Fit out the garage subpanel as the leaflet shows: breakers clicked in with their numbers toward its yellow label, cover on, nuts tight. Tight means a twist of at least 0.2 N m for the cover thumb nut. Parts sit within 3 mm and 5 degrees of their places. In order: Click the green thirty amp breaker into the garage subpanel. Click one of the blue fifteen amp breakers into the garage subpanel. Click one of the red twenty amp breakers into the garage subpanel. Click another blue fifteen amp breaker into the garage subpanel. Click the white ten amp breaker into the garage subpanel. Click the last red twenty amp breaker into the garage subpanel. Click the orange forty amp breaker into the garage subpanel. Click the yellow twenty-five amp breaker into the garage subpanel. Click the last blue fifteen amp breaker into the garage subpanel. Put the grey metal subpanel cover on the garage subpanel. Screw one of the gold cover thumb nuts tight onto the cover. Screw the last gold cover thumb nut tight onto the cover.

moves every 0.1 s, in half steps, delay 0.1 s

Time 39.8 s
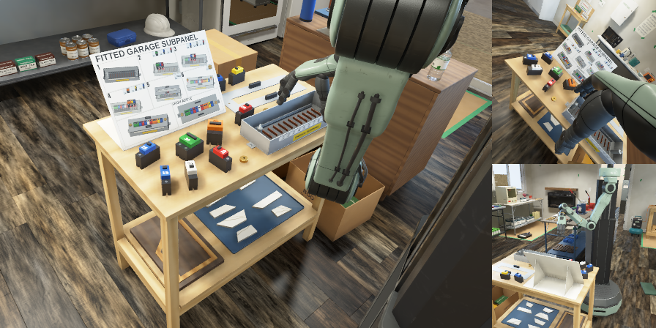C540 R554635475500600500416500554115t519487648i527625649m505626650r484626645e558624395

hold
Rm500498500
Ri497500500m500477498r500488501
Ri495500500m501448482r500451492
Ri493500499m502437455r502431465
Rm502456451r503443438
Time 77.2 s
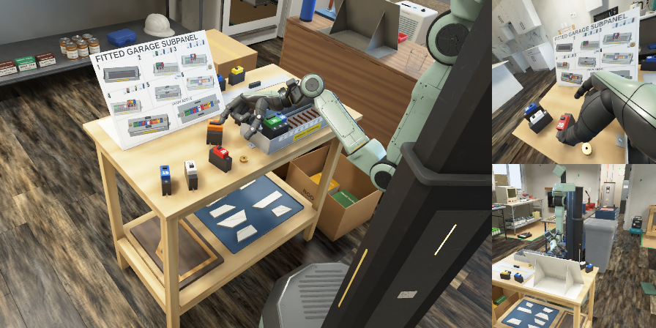C540 R509669492448560440425501566057t520504649i520608650m508553590r487549580e624670456

hold
R500502500
hold
hold
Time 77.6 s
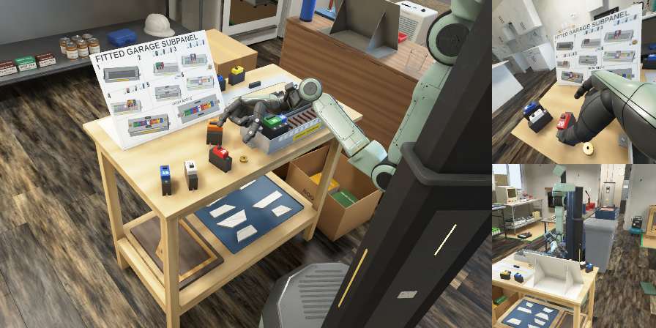C540 R509670492448560440425500566057t520504649i520608650m508553590r487549580e624670456

R490516490t500502500
R481532479t500506500i500496500
R476540473t500509500i500493500
R475540471t500511500i500490500
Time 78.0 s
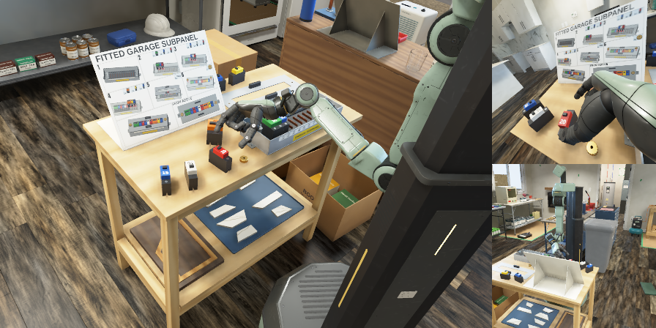C540 R506675489448560440425500566052t520508649i520606650m508553590r487549580e625670455

R480534475t500511500i500490500
R485526481t500511500i500489500
R489518488t500509500i500489500
R493512493t500509500i500489500
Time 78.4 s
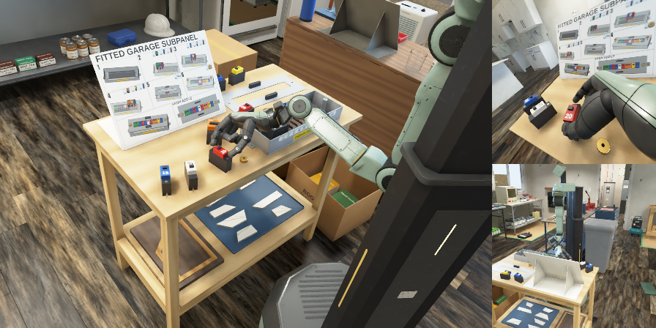C540 R502682483448560440425500566029t520523649i520590650m508553590r487549580e627670454

Rt500509500i500494500
Rt500497500
R500500500t500505499i501490498m500500499r500500499
Rt501512497i502483496m500499496r500500496
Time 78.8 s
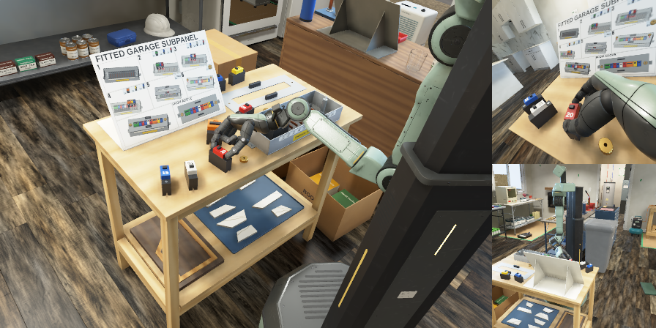C540 R501683483448560440425500566025t520525649i520586651m508553590r487549580e627670454

R500496500t500510498i501490498
R504482502m500500496r500500496
R508464509m500500496r500500497
R524452525m500500496r500500497
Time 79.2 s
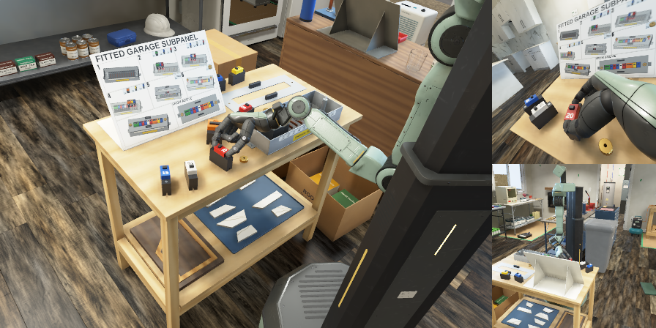C540 R502680483448560440425500566023t519526648i520584650m508552585r487549575e627670454

R540446541500502500500t501510498i501490498m500500496r500500497
R554448555500504500500t502512498i502488497m500500496r500501497
R564452565500504500500t502515497i502485496m500500496r500501497
R569458569499504498500t502517497i502483496r500501497
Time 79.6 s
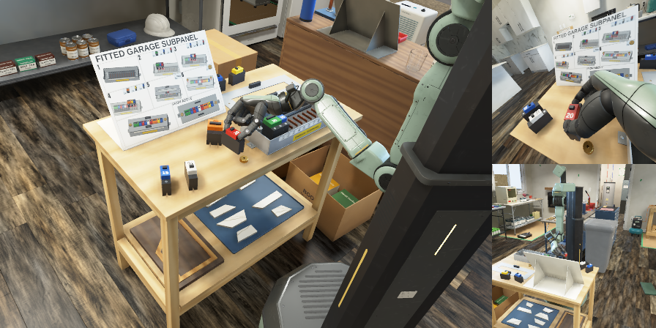C540 R512669494446560441427500568023t519526648i520583650m508552579r487549571e626670455

R570462571499504498500t502520496i503482496m500501498r500501497
R571468572500504500500t502522495i503480495r500501498
R572472574500504500500m500502498r500502499
R575476575500504500500i503479494m500501499
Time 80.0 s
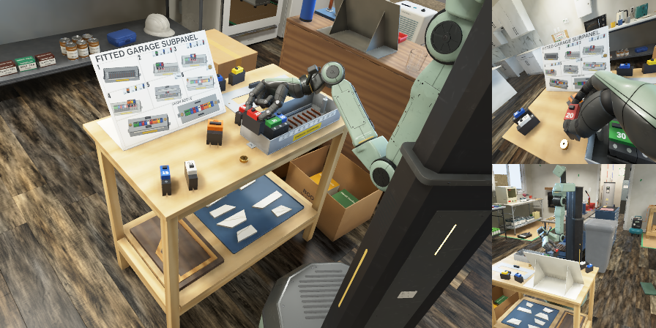C540 R527661510443560443429500571023t519526648i520583650m508553577r487551568e624670457

R573480576499504498500
R575486577499504498500
R573492576
R567500566502502499500
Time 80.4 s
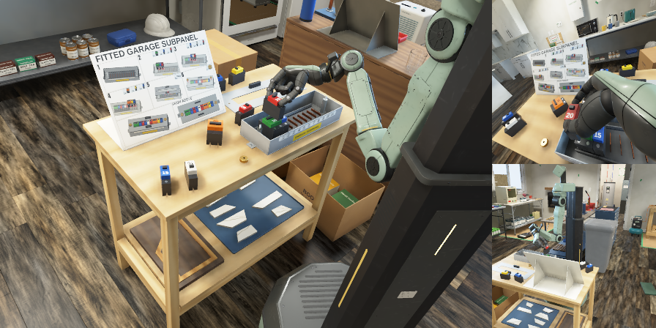C540 R544657526441560445432500573023t519526648i520583650m508554576r487552568e622669465

R556506557502504499500
R540512541
R524518525
R511516512
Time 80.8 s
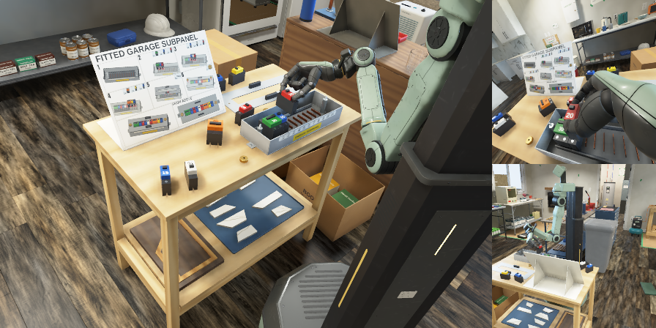C540 R554659537440560447433500575023t519526648i520583650m508554576r487552568e623669472

R503510505
R501506502
hold
hold
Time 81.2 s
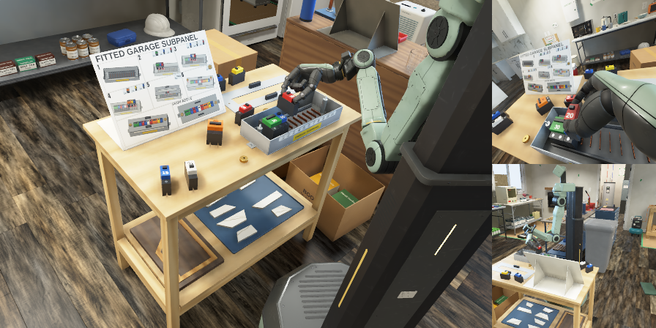C540 R555661538441560447433500575023t519526648i520583650m508554576r487552568e623669472

hold
R499506498499502498500
R501516497
R501526497
R500532500498500501500
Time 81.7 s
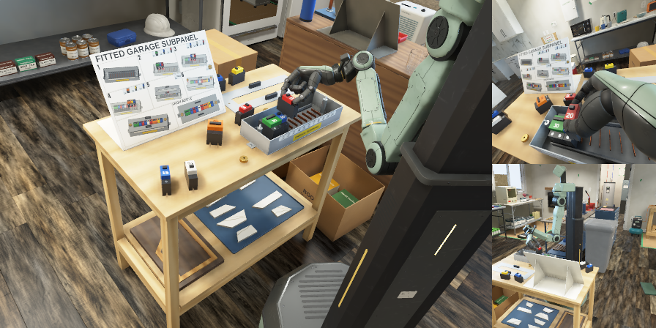C540 R555664538441561447434501575023t519526648i520583650m508554576r487552568e623669471

R500538500
R499538498
R499538498
R499538498
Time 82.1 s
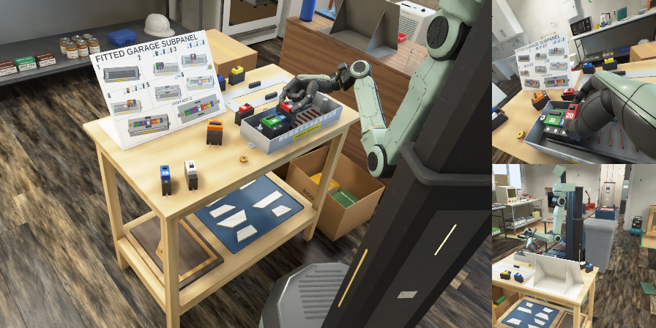C540 R555672538440560446434501575023t519526648i520583650m508554576r487552568e623669468

R499532498
R499528498
R501524497
R501522497503500501500
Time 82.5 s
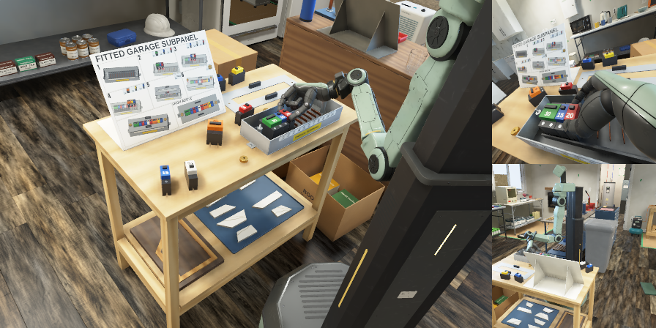C540 R555679538440560447434501575023t520526648i520583650m508554576r487552568e624669465

R503524498
R502528496
hold
R501526494
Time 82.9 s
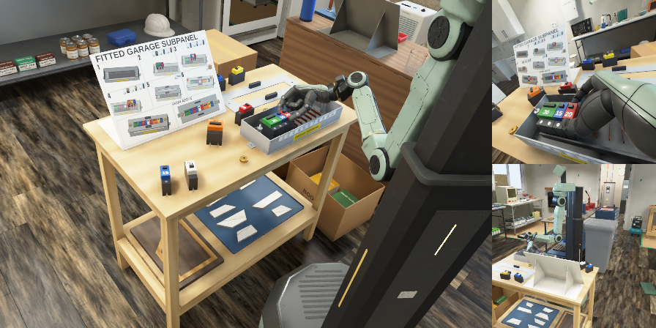C540 R555680538439560447433498575023t524527648i522584650m508554576r487552568e624669465

hold
R499524496498502497500
hold
hold
R499520496t498515497i501483496
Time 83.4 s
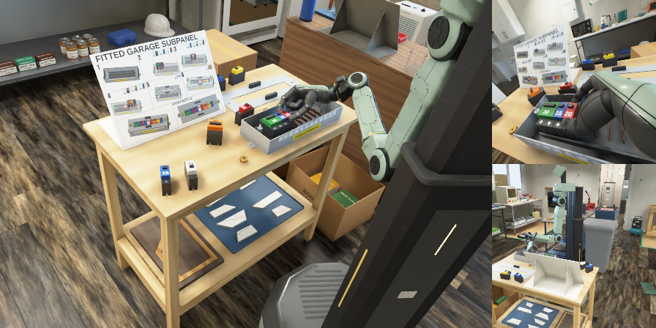C540 R555680538439559448434498575022t524527648i522584650m508554576r487552568e624670465

R498514497t499505499i500494499
R498508497497500495500t500499500i500501500
R498500497497500495500
R497488495
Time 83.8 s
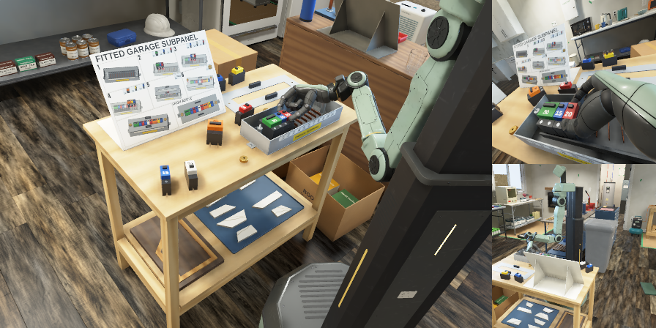C540 R555680538440560447434499575025t524525648i523585650m508554576r487552568e624670465

R493472493t501500500i500501500
R482456481501504497500t501497500i500502500
R467448467504506495500t499493500i499507500m500499504r500498503
R447452447505508494500t497490500i498510500m500499507r500497507
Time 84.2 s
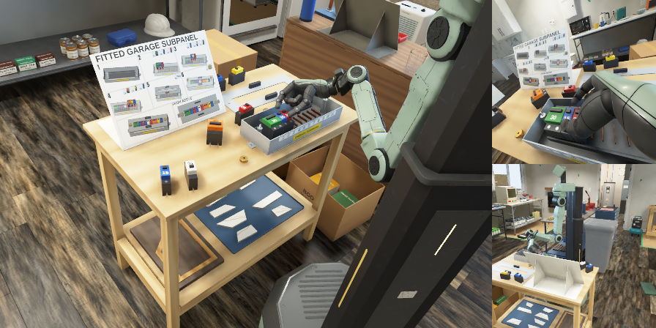C540 R551672534440562449436501577030t524522648i522589650m508554577r487551568e624670463

R432462433505510494500t496489500i498512500m500500507r500497508
R431474431505512494500t497489500i499512500m500500507r500499507
R433480434505512494500t498489500i499511500m500499506r500500505
R438486438504510495500t499492500i500508500m499499505r500500503
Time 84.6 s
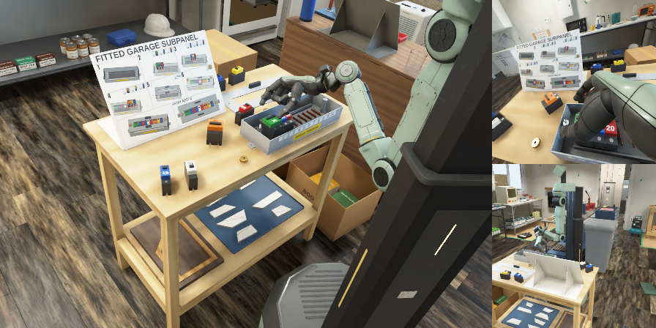C540 R538666521440567456442501581048t521510648i520603650m508553585r487549577e625670456

R442492443504508495500i500504500
R444492446504508495500
R446492445505510497500
R446494445505510497500
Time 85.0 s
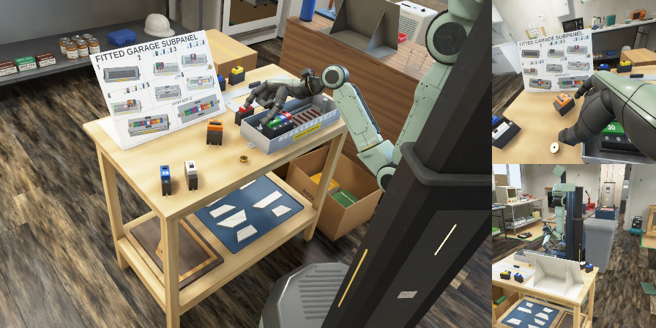C540 R523664507441572464449501586057t520504648i520608650m507552589r487549579e628670452

R446494445504508495500
R444494446503508493500
R443496445503508493500
R442496443503508493500
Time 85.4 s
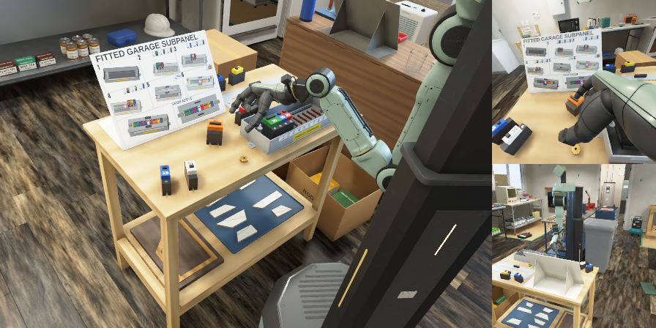C540 R512663497442575469454501589057t520504648i520608650m507552589r487549579e626670454

R441496441503510493500
R437494439503510493500
R432496435504510492500
R424496428503510491500
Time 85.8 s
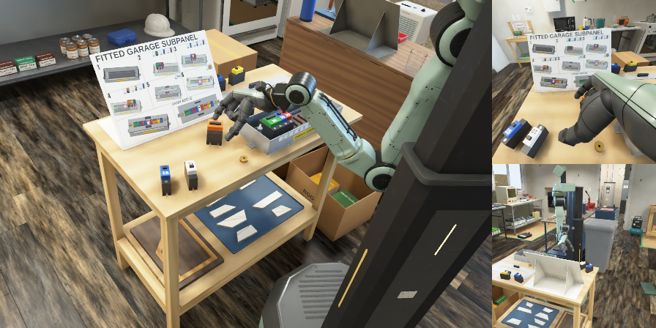C540 R499662483444579476461501592057t520504648i520608650m507552589r487549579e616670457

R420496422503512491500
R419498420503512491500
R424502424503510491500
R433504434503510491500
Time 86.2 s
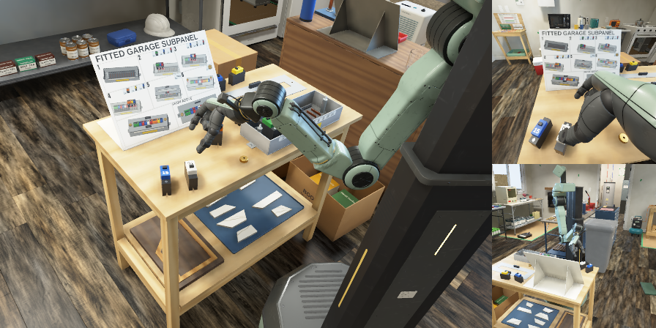C540 R481662466448584484470500595057t520504648i520608650m507552589r487549579e596666454

R448508448502508492500
R465512466499504496500
R479514480499502498500
R492512491
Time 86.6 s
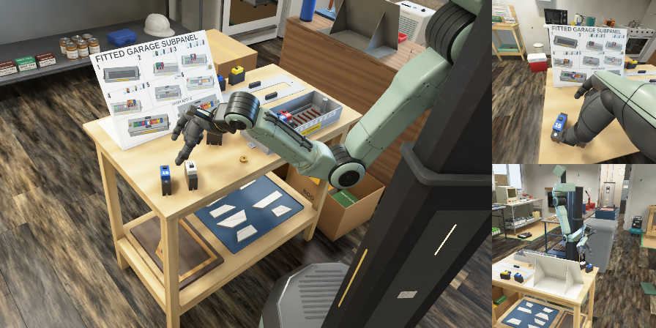C540 R471664456451587488476500597057t520504648i520608650m507552589r487549579e583661448

R499508498500500500500
R500504500
hold
hold
hold
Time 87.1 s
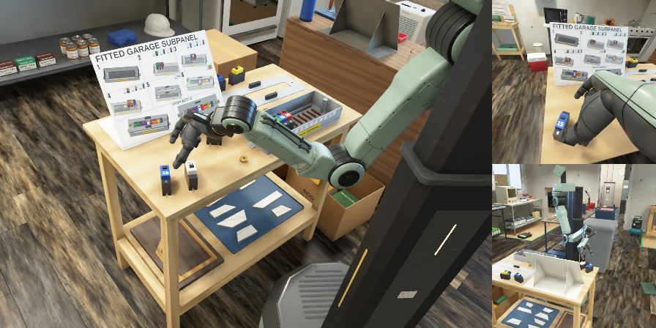C540 R470666456452587488476500597057t520504648i520608650m507552589r487549579e582660447

R492520498t500505500i500497500
R483542497t500508500i500493500
R478552496t500511500i500490500
R477552494t500511500i500490500
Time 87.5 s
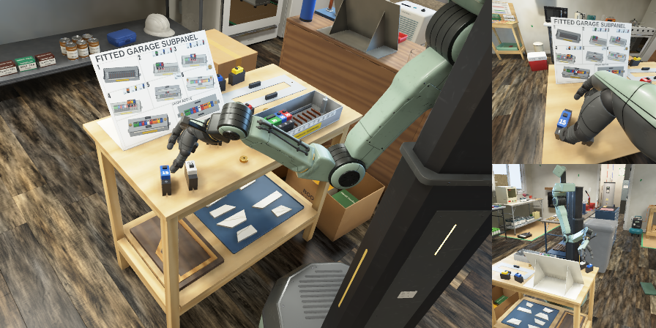C540 R468672455452587488476500597048t520510648i520603650m507552589r487549579e583661447

R481546494t500511500i500490500
R487536495t500510500i500489500
R491522497t500509500i500489500
R494512499t500509500i500489500
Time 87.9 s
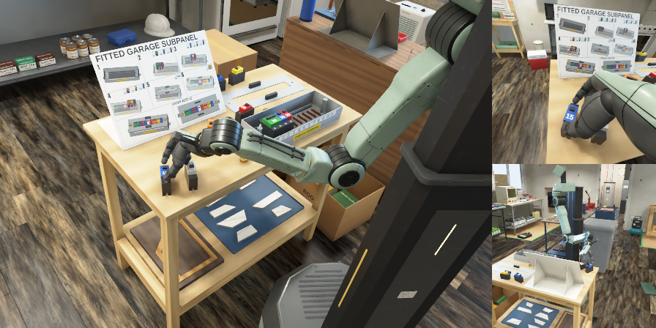C540 R463681454452587488476500597026t520524649i520588650m507552589r487549579e582660447

Rt500507500i500495500
R500502500t500501499i500496499
Rt501510498i502488497m500500497r500500498
Rt502518496i503480495m501500496r500500496
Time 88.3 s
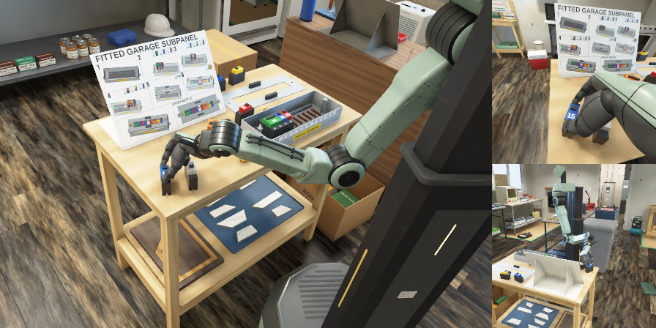C540 R463682454451587488476500597023t520526649i520585650m507552589r487549579e582660447

R500498500t502521495i503479494
R502482503500498500500t501523494i503477494m500500496r500500497
R506460505m500500496r500500497
R517438518500498500500t501522495m500500496r500500497
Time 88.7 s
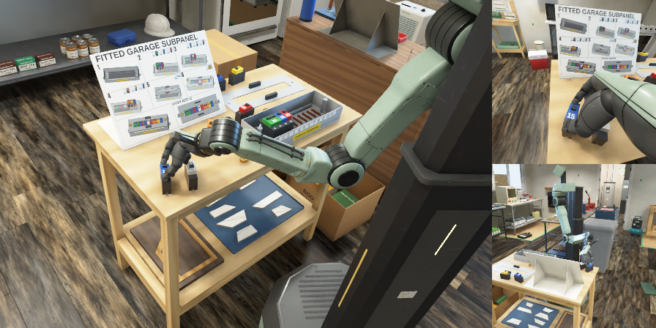C540 R464678455452587487475500597022t519527648i520584650m508552583r487549574e582660447

R530424530500496500500t502522495m500500496r500501497
R546422546500492500500m500500496r500501497
R559428559502490499500
R571440568500490500500m500501498r500501497
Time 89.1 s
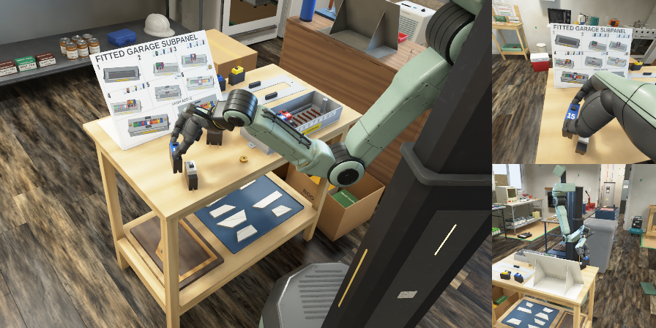C540 R471663462452587485471500596022t519527648i520584650m508552578r487550571e583661450

R578454572500490500500
R582470575500488500500m500501498r500501498
R585482578500488500500
R586490580502488499500
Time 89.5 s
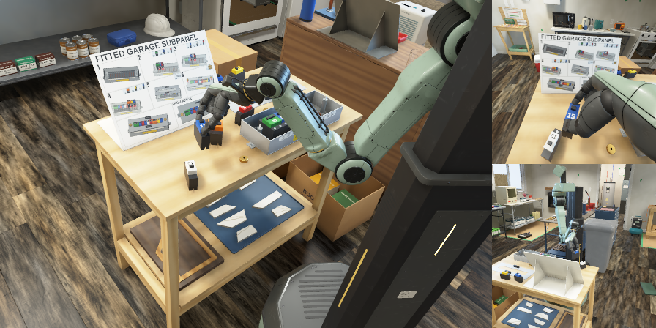C540 R491654480453586481462500592022t519527648i520584650m508554576r487551568e595666458

R585494578502488499500
R582496575499490498500
R580496571499490498500
R576498569502490499500
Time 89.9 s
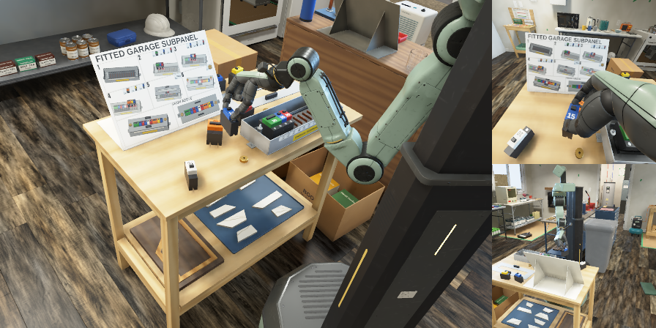C540 R507653495455586477455501589022t519527648i520584650m508554575r487551568e605668462

R572500567502492499500
R568500565500492500500
R568500565500490500500
R569502562502490499500
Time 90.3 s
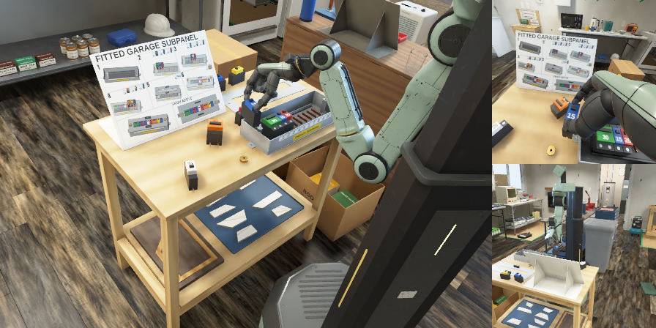C540 R524653510457586473448500585022t519527648i520584650m508554575r487551568e612669464

R569502562502492499500
R567502563501492497500
R568504565499490498500
R570508566500490500500
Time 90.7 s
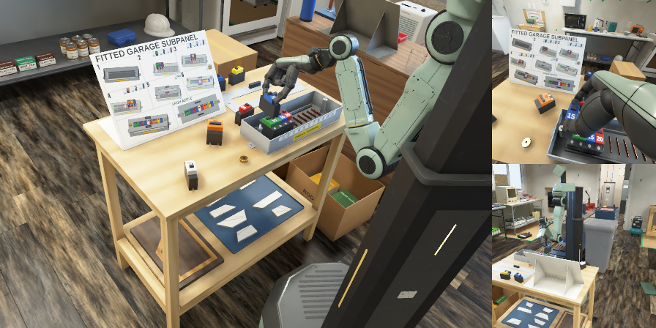C540 R539653524459586471442500581022t519527648i520584650m508554575r487551568e616669468

R570508566502492499500
R567510563501492497500
R559514554499492498500
R541518539500494500500
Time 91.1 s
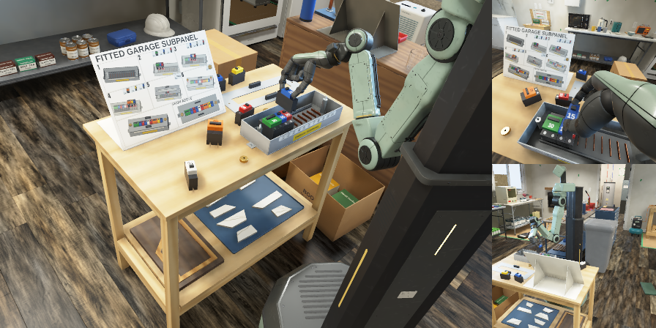C540 R554656538461586468436500577022t519527648i520584650m508554575r487551568e618668475

R526520524
R512514511501498497500
R504510502
R501506502t504522494i503478494r500501500
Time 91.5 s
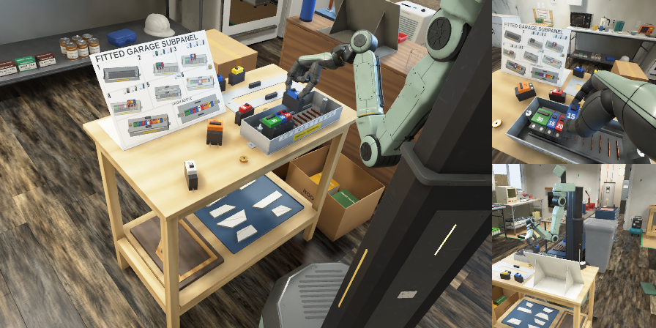C540 R559660542463586466434501575022t519527648i520584650m508554575r487551568e620667478

hold
hold
hold
R501506497500502500500
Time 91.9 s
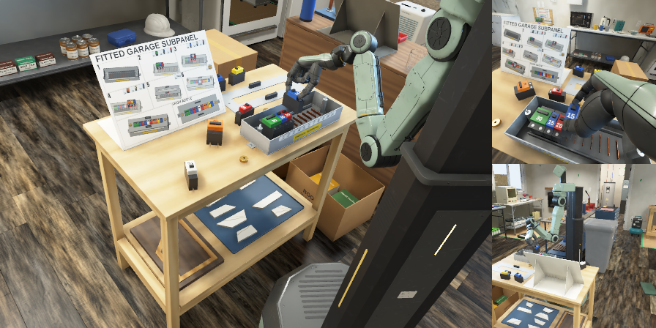C540 R560660542463587466434501575022t521527648i520584650m508554575r487552568e620667478

R501514497t501522495
R501524497
R500532500
R500538500
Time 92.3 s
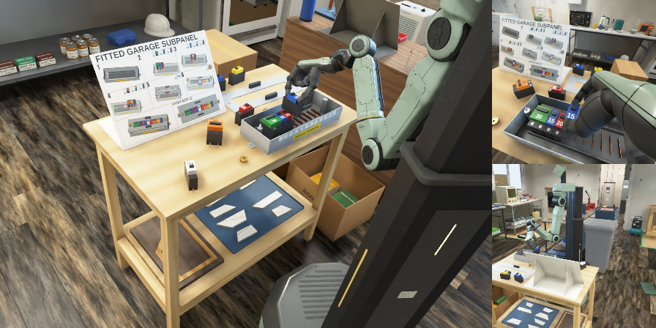C540 R560664542463587467434501575022t520527648i520584650m508554575r487552568e620668475

R499540498
R499538498
R499536498
R499532498
